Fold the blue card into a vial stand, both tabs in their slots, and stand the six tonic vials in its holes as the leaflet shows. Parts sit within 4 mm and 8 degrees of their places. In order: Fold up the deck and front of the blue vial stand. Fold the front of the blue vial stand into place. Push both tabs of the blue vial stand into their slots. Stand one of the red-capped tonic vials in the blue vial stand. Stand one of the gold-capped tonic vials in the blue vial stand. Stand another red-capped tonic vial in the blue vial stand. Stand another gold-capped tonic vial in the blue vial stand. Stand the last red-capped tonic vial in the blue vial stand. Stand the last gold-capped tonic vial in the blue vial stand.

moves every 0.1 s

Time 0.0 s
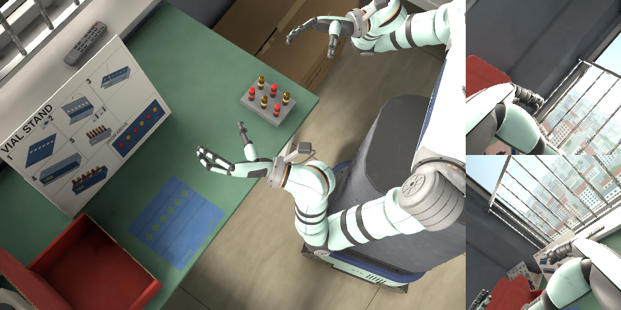C568 R544735410446494416416515553081t513490603i518589604m503590605e597802463 L496733354439495579579511561081t513510603i518411604m503411605e558810322

R502498500 L501498500
B500503499
R501499500 B502509496
B504519492
L499500497 B505528488
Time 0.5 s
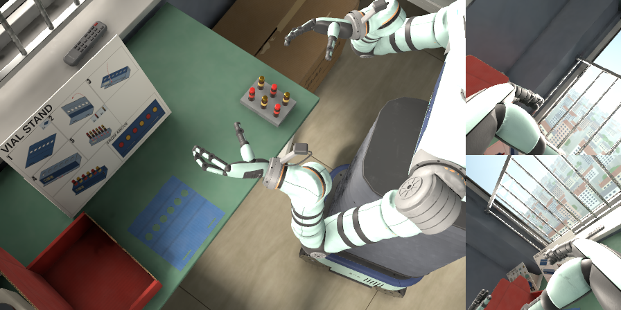C568 R542735408445493417417515554081t513490603i518589604m503590605e596802460 L493733353441496580580511559081t513510603i518411604m503411605e555810320

B506537484
B508545481
B510552478
B511557475
B512561473
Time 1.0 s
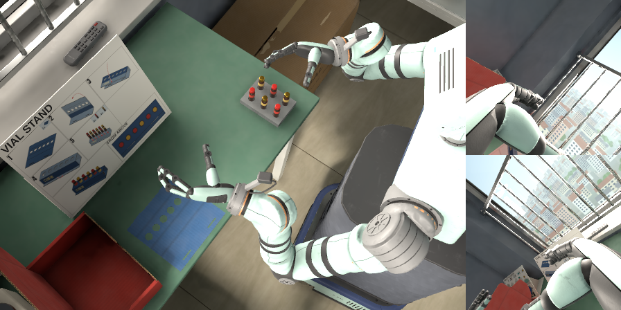C568 R529735392438494422422515561081t513490603i518589604m503590605e589802441 L476733341447495585584511553081t513510603i518411604m503411605e537810305

B512564472
R501498499 B512567471
B513567471
B513566472
B512563473
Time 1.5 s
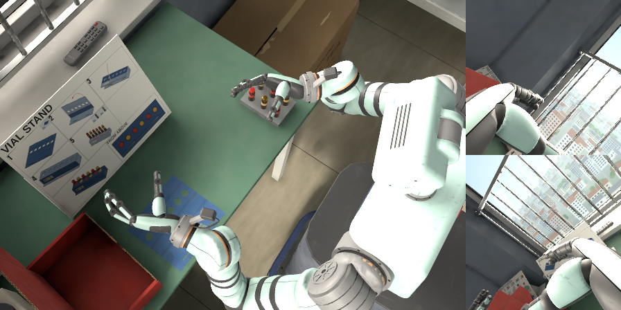C568 R510735372430494429429515569081t513490603i518589604m503590605e575802416 L452733328457495590590510543081t513510603i518411604m503411605e509810286

B511559475
B510554477
B509548479
B508541482
B506534485
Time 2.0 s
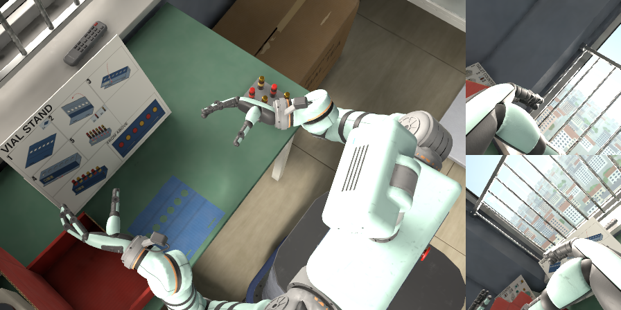C568 R495735360424494435435515574081t513490603i518589604m503590605e563802397 L434733320465495593593510536081t513510603i518411604m503411605e486810274

B504525489
B502515494
hold
hold
hold
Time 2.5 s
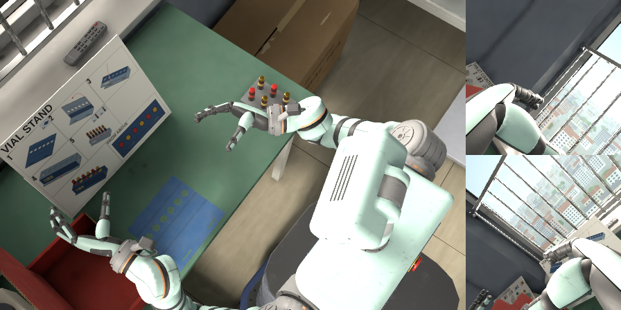C568 R493735359423494436436515575081t513490603i518589604m503590605e560802392 L431733319466495594593511534081t513510603i518411604m503411605e480810271

hold
hold
hold
hold
hold
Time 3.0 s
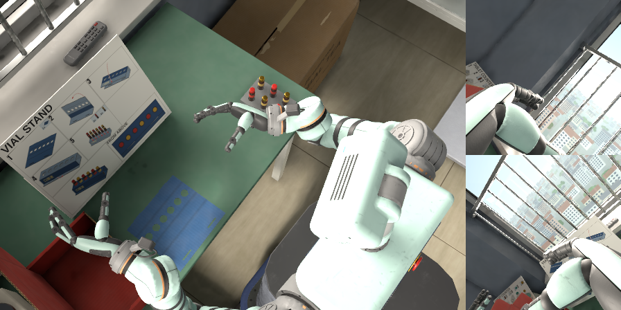C568 R492735358423494436436515575081t513490603i518589604m503590605e559802392 L430733319466495594593510534081t513510603i518411604m503411605e480810271

hold
Lm500501500
Li498500500m500513500
Li497500500m500540488
Li496500500m501546471
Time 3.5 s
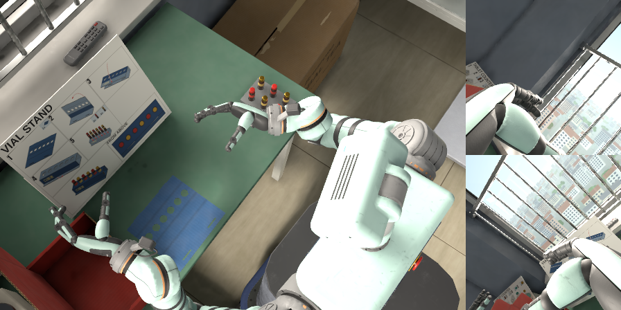C568 R492735358423494436436515575081t513490603i518589604m503590605e560802392 L430733319466495594593510534073t513510603i516411604m503438600e480810271

Li497500500m502536460
Lm502516469
Li499500500
hold
Lm500500498
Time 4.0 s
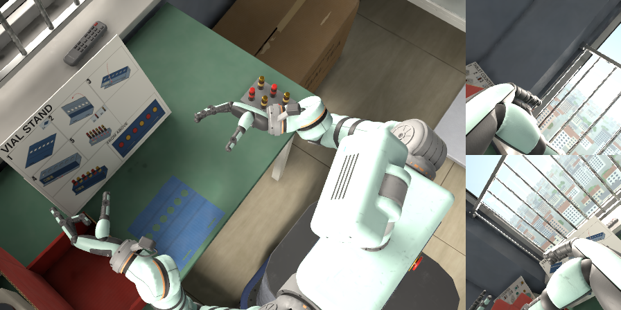C568 R492735358423494436436515575081t513490603i518589604m503590605e560802392 L430733319466495594593510534061t513510603i513411604m505464563e480810271

R500501500501499500500 L499500502499502501500t500495501i500505501
R497505500502498499500 L496504505496506503500t500491500i500510499
R494509500502497498500 L493508510494510505500t500489495i500511495
R492513500503496498500 L491513515492513507500t500487489i500512488
R491517501503496498500 L493517519492514508500t500488487i500511488
